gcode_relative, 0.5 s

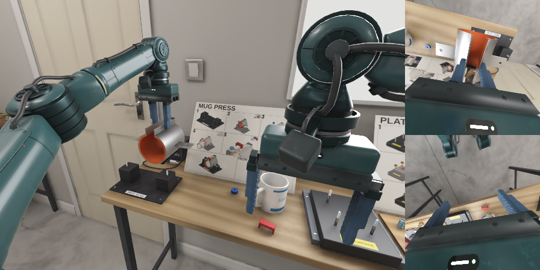R 353 7 232, 0 0 -100, 0 100 0, 110. L 567 387 250, 0 -1 -100, -6 100 -1, 32. Base. Head 25 21. Camera 114 39 432, 85 39 -37, 42 -91 0

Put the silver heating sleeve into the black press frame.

T2 G91 G1 X6.9 Y72.7 Z-77.4 A0.0 B0.0 C0.0 S0.4
